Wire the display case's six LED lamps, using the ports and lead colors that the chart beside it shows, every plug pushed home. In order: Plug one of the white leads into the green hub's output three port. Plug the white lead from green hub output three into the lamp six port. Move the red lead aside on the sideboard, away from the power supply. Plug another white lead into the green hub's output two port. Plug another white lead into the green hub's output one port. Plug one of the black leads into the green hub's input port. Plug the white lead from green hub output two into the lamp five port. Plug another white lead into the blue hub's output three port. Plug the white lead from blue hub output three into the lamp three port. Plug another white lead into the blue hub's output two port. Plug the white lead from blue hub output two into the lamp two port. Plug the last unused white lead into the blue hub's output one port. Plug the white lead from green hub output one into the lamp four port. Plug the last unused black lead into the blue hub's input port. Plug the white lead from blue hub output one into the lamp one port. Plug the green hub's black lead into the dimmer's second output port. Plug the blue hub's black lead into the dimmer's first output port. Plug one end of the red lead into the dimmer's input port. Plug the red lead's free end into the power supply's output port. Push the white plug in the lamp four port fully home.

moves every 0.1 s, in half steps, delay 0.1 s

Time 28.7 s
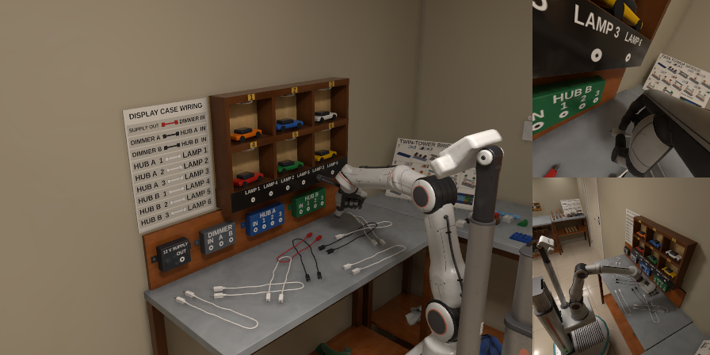C518 R567684699485594529548481586000t524552654i527580657m509564589r486561579l469559572e613613559

R510496500528522489500
R508498500532520488500
R505500503534518489500
R502500508537518491500
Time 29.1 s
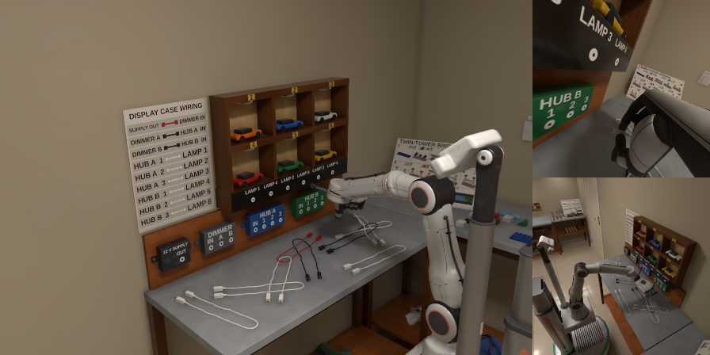C518 R570683701498586551558460571000t524552654i527580657m509564589r486561579l469559572e610614559

R494504518539516492500
R481506530538510495500
R467506541528506497500
R462504546516504498500
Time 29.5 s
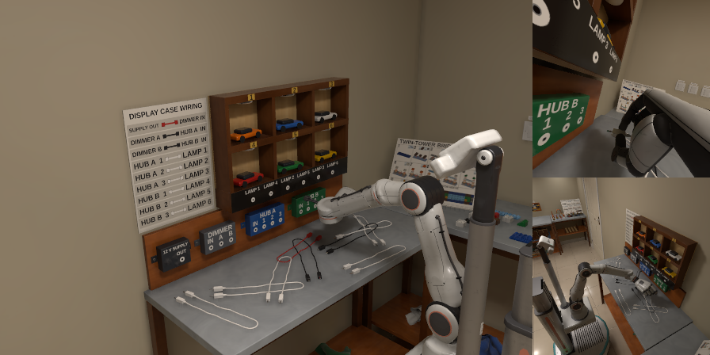C518 R568683707507570572562441552000t524552654i527580657m509564589r486561579l469559572e602618567

R466502539t503514493i502485491
R478500526500500500500t503516493i502484491
R490496511
hold
